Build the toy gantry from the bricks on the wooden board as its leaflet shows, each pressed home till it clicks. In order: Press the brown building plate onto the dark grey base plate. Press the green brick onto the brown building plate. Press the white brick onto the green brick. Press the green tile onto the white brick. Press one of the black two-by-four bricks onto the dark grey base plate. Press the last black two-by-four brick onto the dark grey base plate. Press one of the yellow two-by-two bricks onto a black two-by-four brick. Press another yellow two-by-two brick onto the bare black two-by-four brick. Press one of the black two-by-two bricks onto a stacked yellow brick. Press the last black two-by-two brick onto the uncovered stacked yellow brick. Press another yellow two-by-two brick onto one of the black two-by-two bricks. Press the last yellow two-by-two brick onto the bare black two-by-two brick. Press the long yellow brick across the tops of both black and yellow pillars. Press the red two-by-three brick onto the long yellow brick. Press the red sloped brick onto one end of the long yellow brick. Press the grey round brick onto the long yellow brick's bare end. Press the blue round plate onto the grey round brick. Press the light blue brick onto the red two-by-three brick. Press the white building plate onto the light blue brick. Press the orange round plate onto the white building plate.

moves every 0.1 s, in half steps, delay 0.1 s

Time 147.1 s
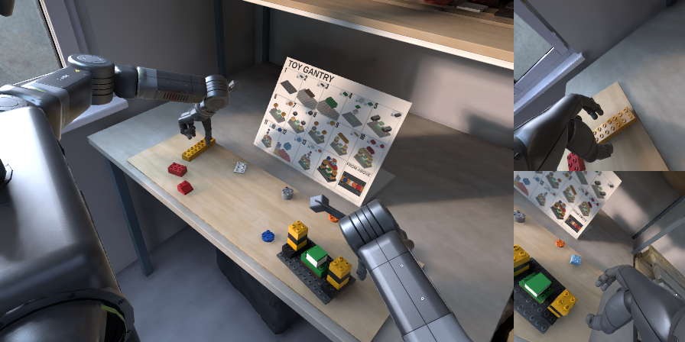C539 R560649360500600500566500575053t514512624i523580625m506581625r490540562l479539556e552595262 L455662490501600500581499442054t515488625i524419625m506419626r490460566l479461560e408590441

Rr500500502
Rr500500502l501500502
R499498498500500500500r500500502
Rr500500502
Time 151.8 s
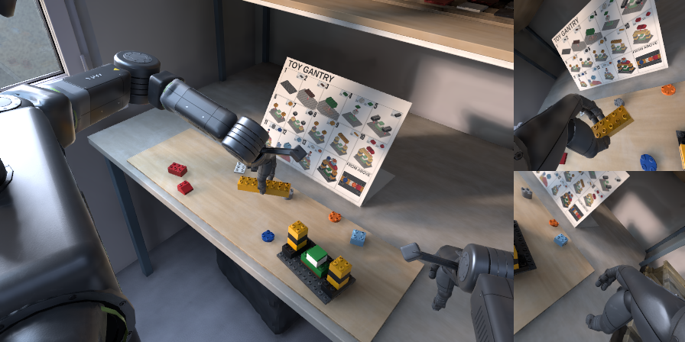C539 R588656351500600500538500592054t514512624i523580625m506581625r490540566l479539559e552593257 L508647416501600501472501404026t515475624i523434625m506434625r490458556l478459552e435587437

L553478419500540500500
L556478416500540500500
L558480415500538500500e560488471
L561482412499538498500t501475492r500499500l500499499
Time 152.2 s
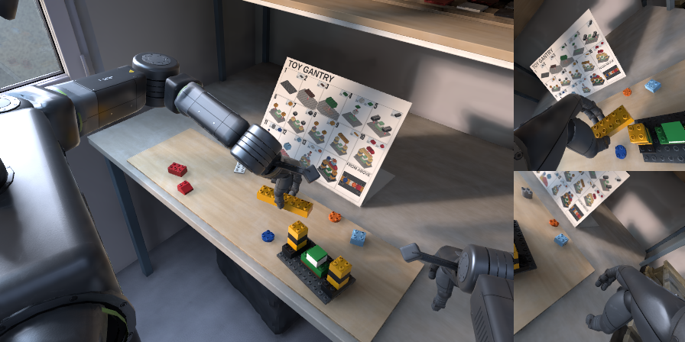C539 R588656351500600500538500592054t514512624i523580625m506581625r490540566l479539559e552593257 L519643400500600501446500416026t515475624i523434625m506434625r490458556l478459552e446586433

L563484410499540498500
L557496413500538500500
L549512427500530500500e550506460
L533526449499522498500e534510470
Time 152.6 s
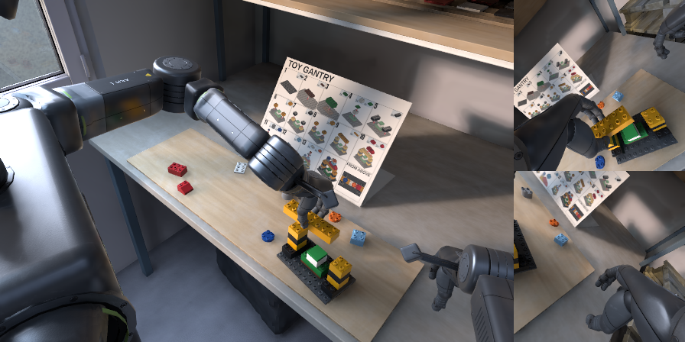C539 R588656351500600500538500592054t514512624i523580625m506581625r490540566l479539559e552593257 L533642380500600501424500435026t515475624i523434625m506434625r490457556l478458551e462586423

L515530476
L501526496
hold
L496502501
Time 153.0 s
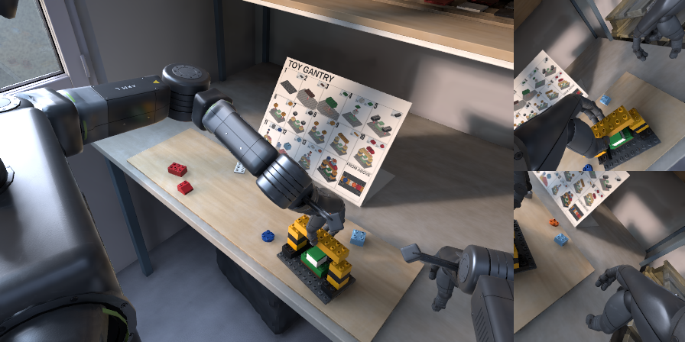C539 R588656351500600500538500592054t514512624i523580625m506581625r490540566l479539559e552593257 L536647377500600501421501438026t515475624i523434625m506434625r490457556l478458551e464588421

hold
L497498499
hold
L496498501500502500500
R496496501 L496498501
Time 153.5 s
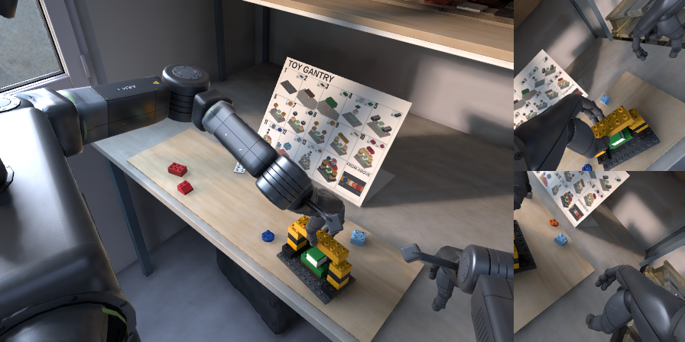C539 R588656351500600500538500592054t514512624i523580625m506581625r490540566l479539559e552593257 L536647377501600500421501439026t515475624i523434625m506434625r490457556l478458551e463588421

R495496504
hold
hold
hold
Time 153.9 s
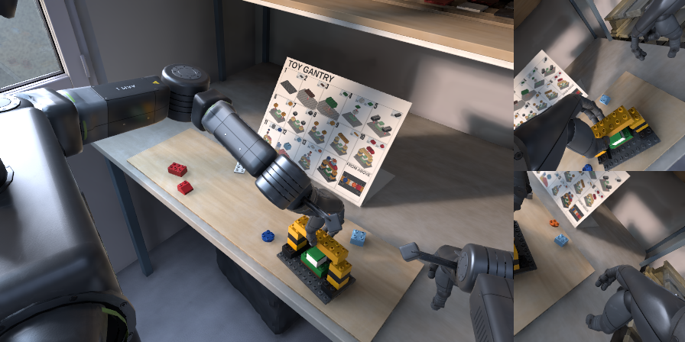C539 R588656351500600500538500592054t514512624i523580625m506581625r490540566l478539559e552593257 L536647377500600500421501439026t515475624i523434625m506434625r490457556l478458551e463588421

L498500501
L498502501
L496506501
L496506501499502498500
L496506501
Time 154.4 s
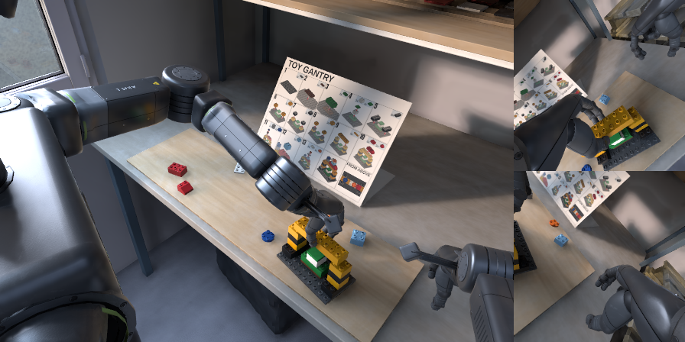C539 R588656351500600500538500592054t514512624i523580625m506581625r490540566l479539559e552593257 L535649377500600500421501439026t515475624i523434625m506434625r490457556l478458551e463589421

L496506501
L496508501
L496510501
L496514501
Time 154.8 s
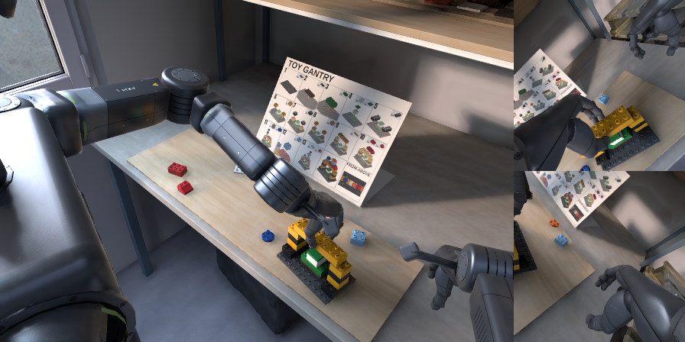C539 R588656351500600500538500592054t514512624i523580625m506581625r490540566l479539559e552593257 L535650377501600500420501440026t515475624i523434625m506434625r490457556l478458551e463590421

L496516501
L496516499
L496520499
L496522501
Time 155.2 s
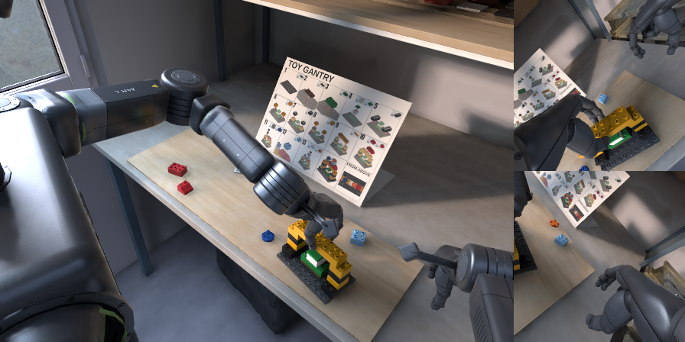C539 R588656351500600500538500592054t514512624i523580625m506581625r490540566l479539559e552593257 L536651377502600500420502439026t514475624i523434625m506434625r490457556l478458551e463590421

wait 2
R498498501
hold
Lt502480495i500509498m500509497
L494508500t500493499i500503499m500503499
L494504500t500501500i500499500m500499500
L496500499t500501500i499499500m500499500
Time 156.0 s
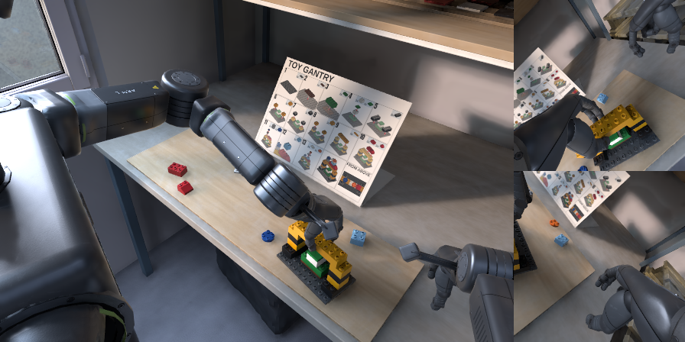C539 R588656351500600500538500592054t514512624i523580625m506581625r490540566l479539559e552593257 L536652377502600500420502440027t514476624i524434625m506434625r490457556l478458551e463591421

L496492499t500502500i499499500m500499500
L496476499t500502500i500498500m500498500
L493462504t500505500i500494500m500494500r500501501l500501501e500476506
L477452518500498500500t500510500i500488500m500486500r500502504e485468520
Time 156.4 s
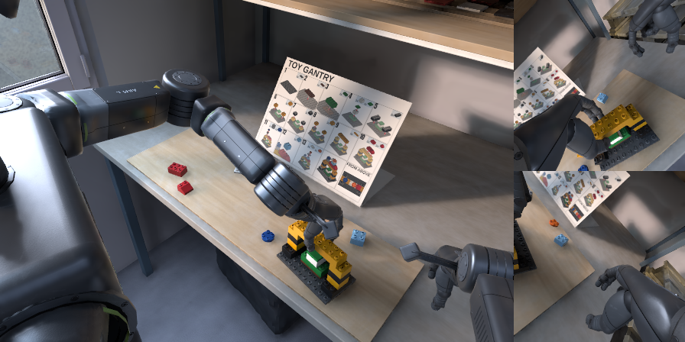C539 R588656351500600500538500592054t514512624i523580625m506581625r490540566l479539559e552593257 L535651377501600500420501440031t514478624i523432625m506432625r490457556l478458551e463591421

L458454537500494500500i500489500m500488500r500501504l501502505
L436468560500492500500t501505500r500501507l501501503
L420490575500490500500m500498500l501501506
L410506583500488500500r500501505e403494556
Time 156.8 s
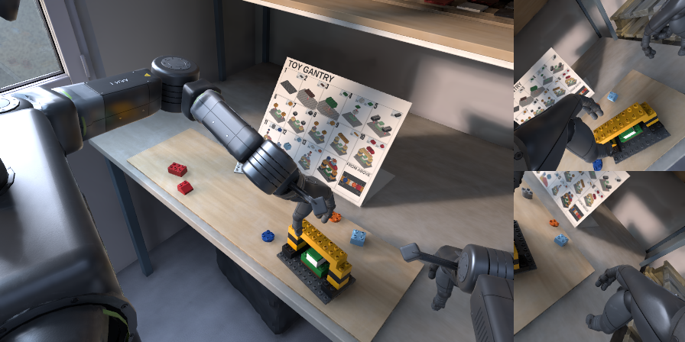C539 R588656351500600500538500592054t514512624i523580625m506581625r490540566l479539559e552593257 L528643383501600500422501437053t514487624i523420625m506419625r490459561l478460554e456585427

L411514580501488502500r500500502l500501504e402494548
L413516580501488502500r500500502l500500502e398496541
L412518578499488503500e391500534
L413518580500486500500e387498527
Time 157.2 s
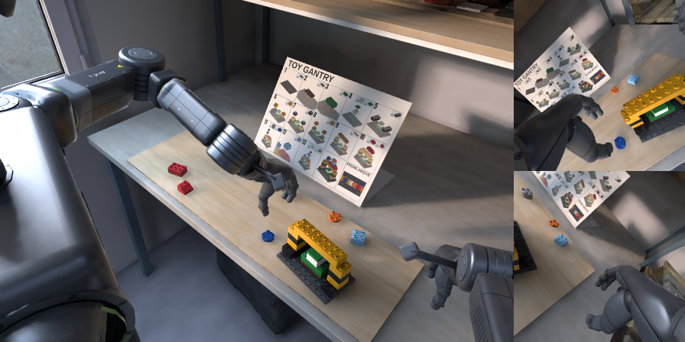C539 R588656351500600500538500592054t514512624i523580625m506581625r490540566l479539559e552593257 L511645400501600501428501431053t515487624i523419625m506418625r490460566l478461559e436585437

L413518580500486500500e384494520
L411518580500486500500
L413516580500486500500
L414516577501486502500
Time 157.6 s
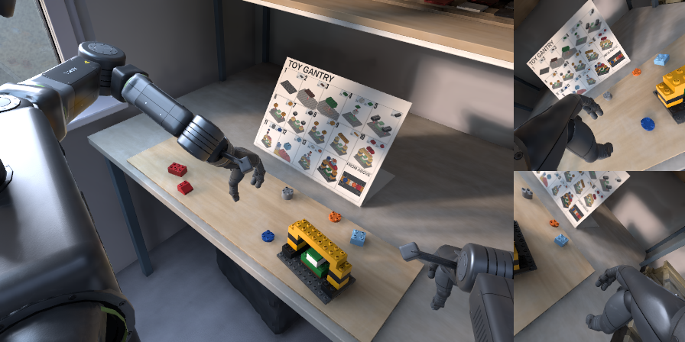C539 R588656351500600500538500592054t514512624i523580625m506581625r490540566l479539559e552593257 L493649416501600500435501424053t515487624i523419625m506418625r490459566l478461559e412584442

L413518580501486502500
L414518577500486500500
L413518580500486500500
L414516577500486500500
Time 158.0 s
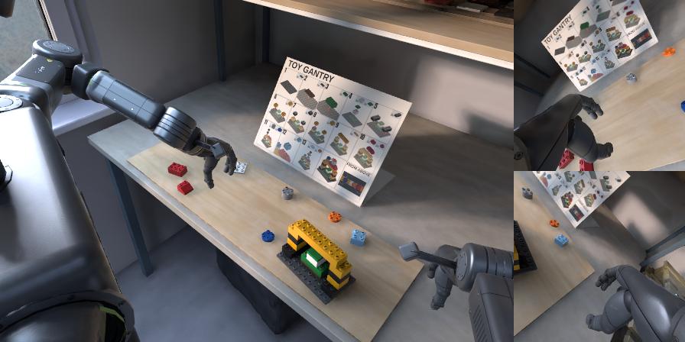C539 R588656351500600500538500592054t514512624i523580625m506581625r490540566l478539559e552593257 L473653435501600500443500418053t515487624i523419625m506418625r490459566l478461559e384581438

L415516579500488500500
L415516579500488500500
L416518577500488500500
L421522573500488500500
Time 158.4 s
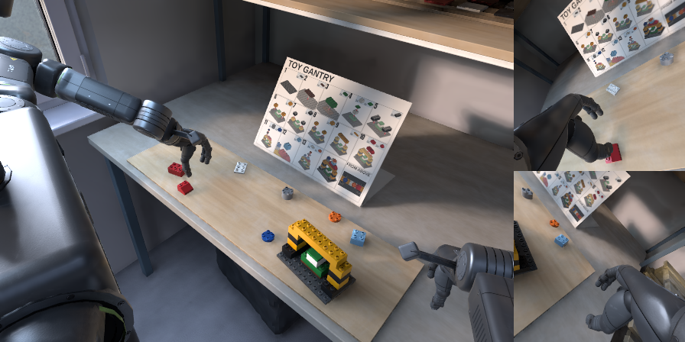C539 R588656351500600500538500592054t514512624i523580625m506581625r490540566l479539559e552593257 L456657451500600500451500413053t515487624i523419625m506418625r490459566l478461559e369577431

L425526567501490502500
L443526551501492502500
L466522530
L485514513
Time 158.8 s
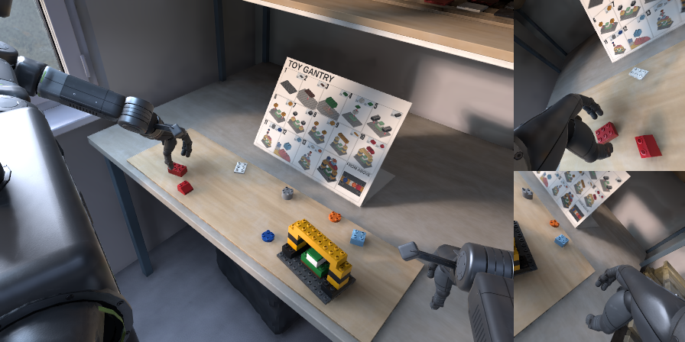C539 R588656351500600500538500592054t514512624i523580625m506581625r490540566l479539559e552593257 L442663463500600500456499410053t515487624i523419625m506418625r490459566l478461559e363575428

hold
hold
hold
hold
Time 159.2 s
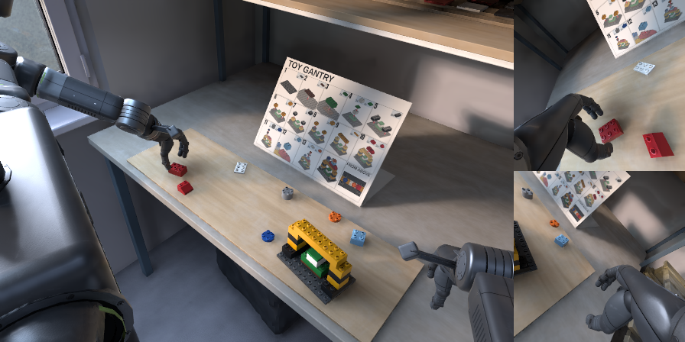C539 R588656351500600500538500592054t514512624i523580625m506581625r490540566l479539559e552593257 L441664464500600500457500410053t515487624i523419625m506418625r490459566l478461559e363575428

L503514497t500497500i500503500m500503500
L503532497t500495500i500505500m500505500
L503536497m500505500
L499526498t500496500i500505500m500505500
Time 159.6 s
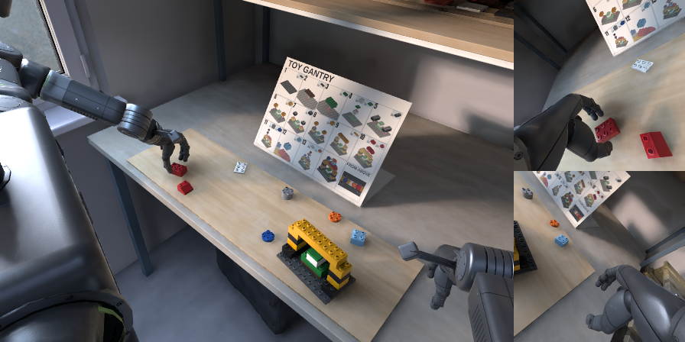C539 R588656351500600500538500592054t514512624i523580625m506581625r490540566l479539559e552593257 L441668464500600500456500410047t515484625i523423625m506422625r490459566l478461559e365576429

L499512498t500496500i500505500m500505500
Lt500496500i500505500m500505500
Lt500496500i500505500m500505500
Lt500496500i500505500m500505500
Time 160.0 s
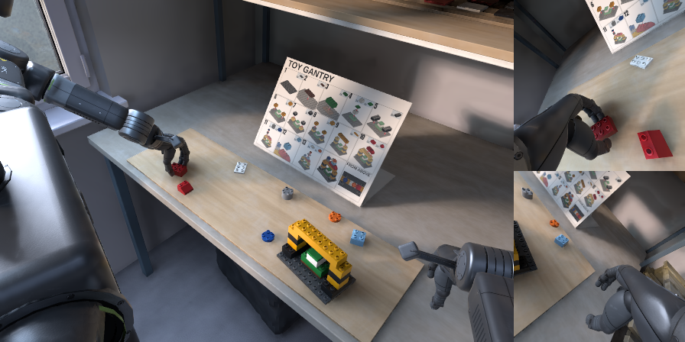C539 R588656351500600500538500592054t514512624i523580625m506581625r490540566l478539559e552593257 L441671464500600500456500410036t515480625i523429625m506428625r490459566l478461559e367577430

Lt500495500i500505500m500505500
Lt500495500i500505500m500505500
Lt499500500i501500500m500502500
Lt500491498i500504499m500504498r500500499l501500499
Lt501482495i499508498m500508497r500500497l500500497
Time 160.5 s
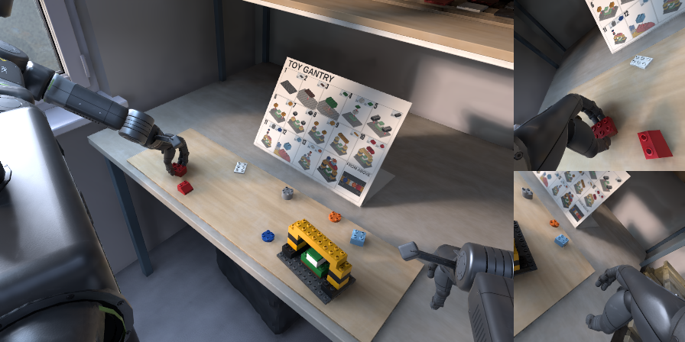C539 R588656351500600500538500592054t514512624i523580625m506581625r490540566l479539559e552593257 L441671464500600500456500410029t515477625i524433626m506433626r490459566l478461559e367577430

Lt502474492i498511497m500511496l501500497
Lt502476493i498511497m500511496r500500497
L501490497t502476492i498513496m499513495r500500497l501499498
L504476494t502476493l500500498
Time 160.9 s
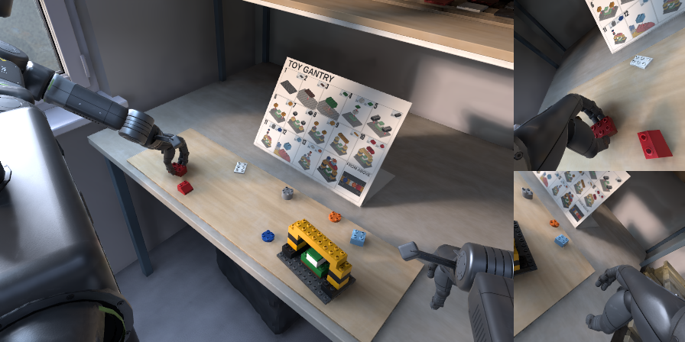C539 R588656351500600500538500592054t514512624i523580625m506581625r490540566l479539559e552593257 L441671464500600500456500410026t515474624i523433625m507433625r490460563l479461557e367577430

L517464482502502499500i499513496r500500497l500500498
L536458463502504499500r500500497l500500498
L557458443500508500500
L572460432500510500500r500499497l500499498
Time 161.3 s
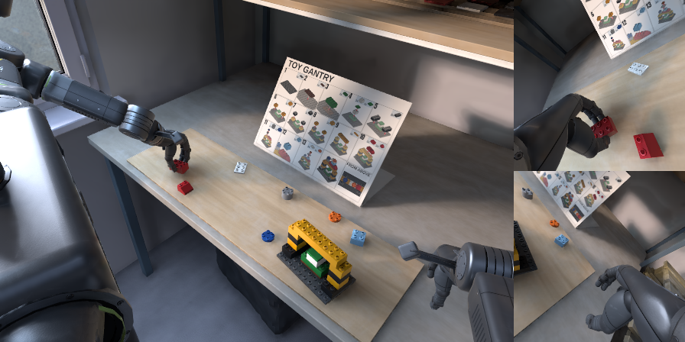C539 R588656351500600500538500592054t514512624i523580625m506581625r490540566l479539559e552593257 L446664459500600501455501411026t515475624i524434625m506434625r491460559l479460554e367577430

L580466425500510500500
L583468422500510500500e561514532
L583470422500510500500r499499499l500499499e570510533
L582470422500512500500e582508532
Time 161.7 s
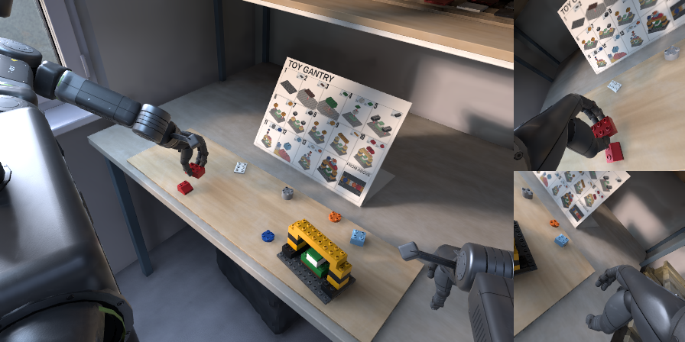C539 R588656351500600500538500592054t514512624i523580625m506581625r490540566l479539559e552593257 L460659447500600500449500414026t515475624i524434625m506434625r491459557l479459552e375580434

L581472420498512501500e587514528
L581472420498512501500r500499499e593510526
L582470422500512500500e601514519
L580470423500514500500e603512512
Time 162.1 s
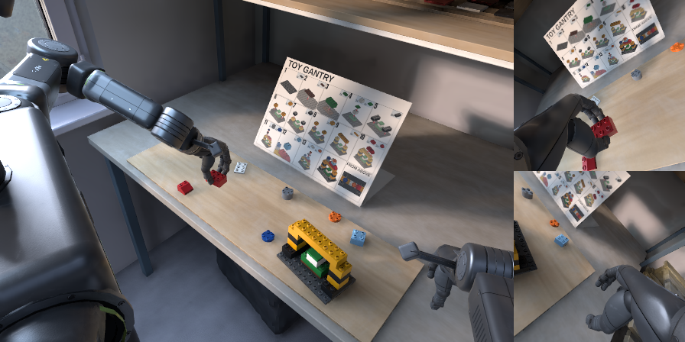C539 R588656351500600500538500592054t514512624i523580625m506581625r490540566l478539559e552593257 L477653431500600500443500418026t515475624i524434625m506434625r490458557l478458551e392582440

L580470423500514500500e608506506
L580472423500512500500e612502501
L580472423500512500500e615502491
L580472423499512498500e609500485
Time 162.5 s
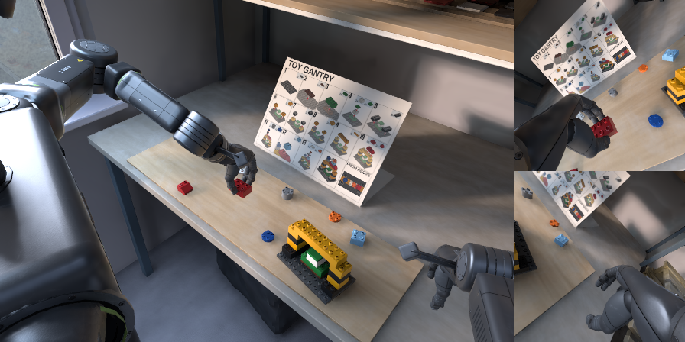C539 R588656351500600500538500592054t514512624i523580625m506581625r490540566l479539559e552593257 L494648416500600500435500424026t515475624i524434625m506434625r490457556l478458551e414583442

L580470423499512498500e610498476
L580470423500512500500e608496470
L582470422500512500500e607492462
L582472422500512500500
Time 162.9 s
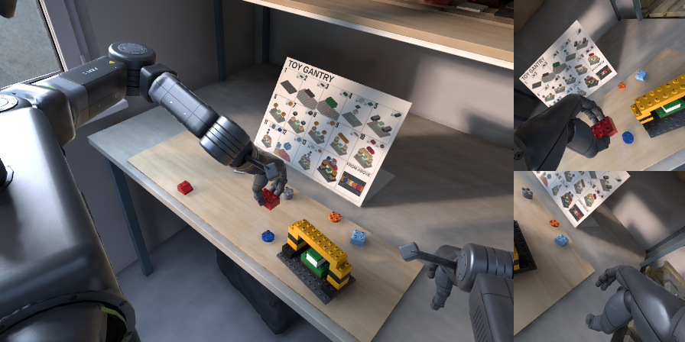C539 R588656351500600500538500592054t514512624i523580625m506581625r490540566l479539559e552593257 L512641398500600500429500430026t515475624i524434625m506434625r490457556l478458551e441582436

L580476423499512498500
L579482421499510498500
L573492427499510498500e579500446
L562506439500508500500e567502448
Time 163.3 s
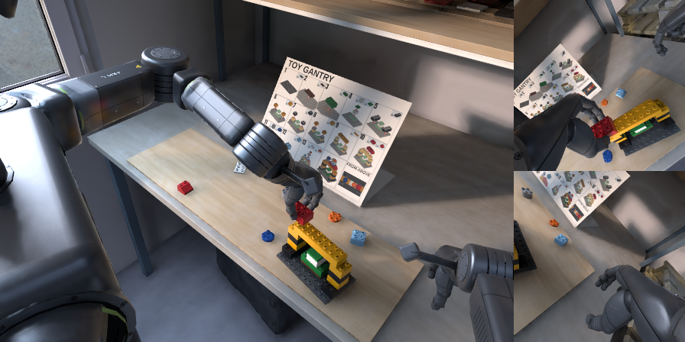C539 R588656351500600500538500592054t514512624i523580625m506581625r490540566l479539559e552593257 L527638385500600500424500435026t515475624i524434625m506434625r490457556l478458551e455582428

L542522461500506500500
L518530479
L501526496
hold
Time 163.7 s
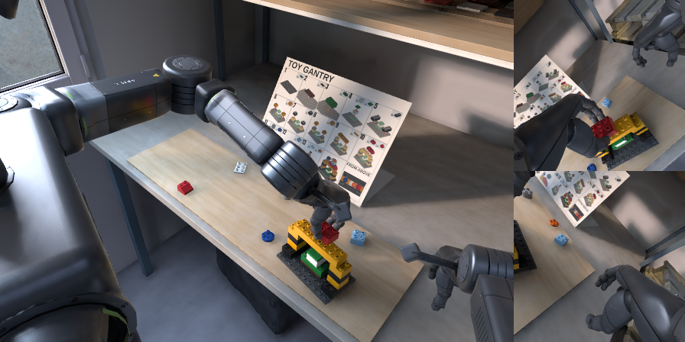C539 R588656351500600500538500592054t514512624i523580625m506581625r490540566l479539559e552593257 L537641375499600500421499438026t515475624i524434625m506434625r490457556l478458551e465584420

hold
L498498501
hold
hold
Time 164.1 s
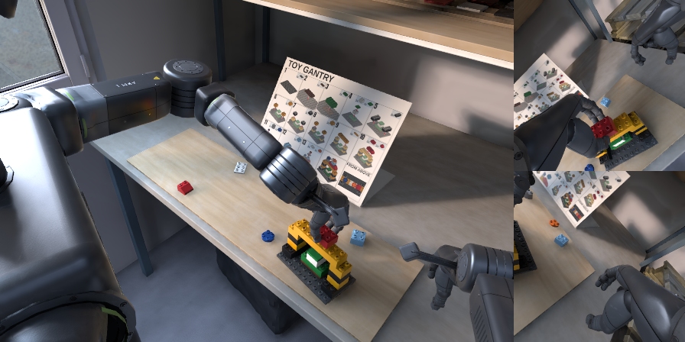C539 R588656351500600500538500592054t514512624i523580625m506581625r490540566l479539559e552593257 L537643375499600500421499438026t515475624i524434625m506434625r490457556l478458551e465585420

hold
L497498503
L495498504
L495498504
hold
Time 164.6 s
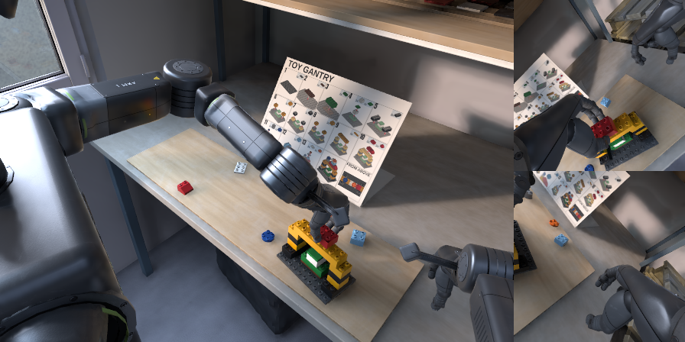C539 R588656351500600500538500592054t514512624i523580625m506581625r490540566l479539559e552593257 L537643376499600500421499438026t515475624i524434625m506434625r490457556l478458551e465585420

hold
hold
L496500499499500498500
L496502499499498496500t503476492i498513496
L496504501
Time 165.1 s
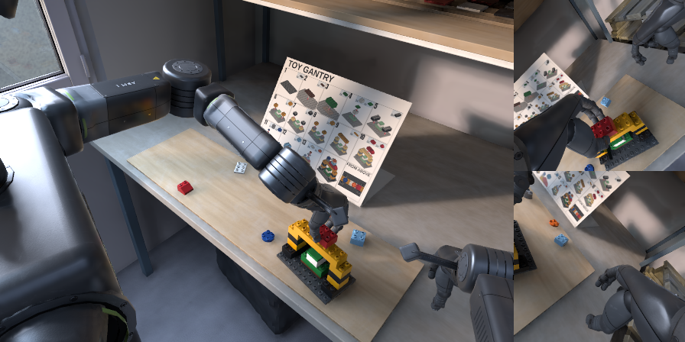C539 R588656351500600500538500592054t514512624i523580625m506581625r490540566l479539559e552593257 L536643376500600500421500438026t515475624i524434625m506434625r490457556l478458551e465585420

L498504501
L498506501
L497506499
hold
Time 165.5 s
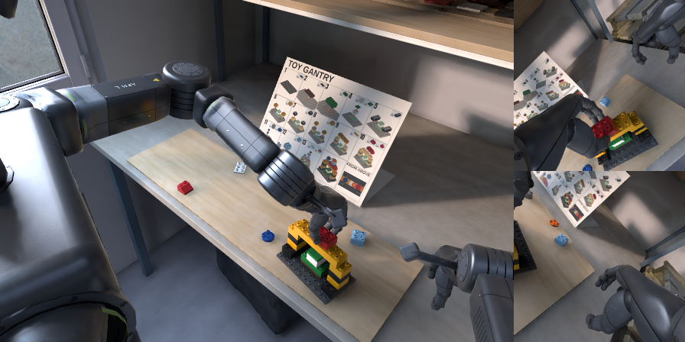C539 R588656351500600500538500592054t514512624i523580625m506581625r490540566l479539559e552593257 L537645376501600499422500438026t516475624i523434625m506434625r490457556l478458551e464586420

hold
Lt501488497i499507498m500506498
L496500501t500501500i500501500m500501500
L496498501i500499500m500499500
L496496501t500501500i500498500m500498500
L496490499t500501500i500498500m500498500
L496480501t500502500i500497500m500497500
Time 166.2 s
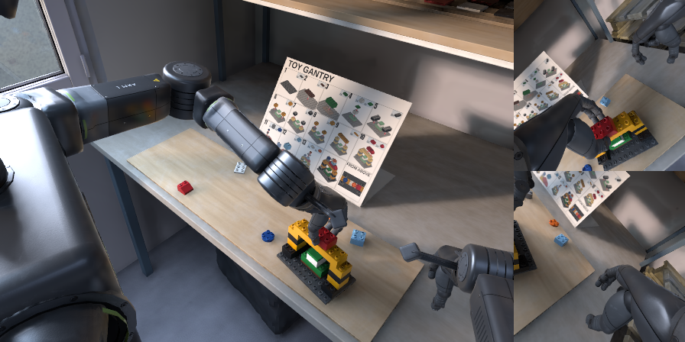C539 R588656351500600500538500592054t514512624i523580625m506581625r490540566l479539559e552593257 L536645376501600499422500438030t516477624i523432625m506432625r490457556l478458551e464586421

L498472501t500503500
L498472501t500501500i500498500m500498500r500501502l500501501
L497480499m500498500r500501504
Li500499500r500501503l501502505
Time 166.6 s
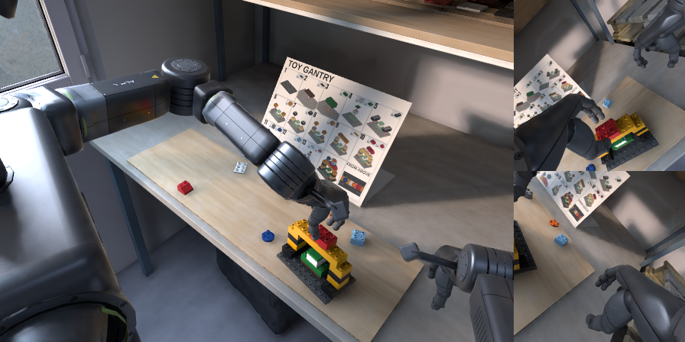C539 R588656351500600500538500592054t514512624i523580625m506581625r490540566l479539559e552593257 L536640376501600499422500438035t515479624i523429625m506429625r490458557l478459552e464584421

Lr500501506l500501504
Ll500501503
Lr500501505l500500502
Lt500495500i500505500m500505500r500500503l501501504
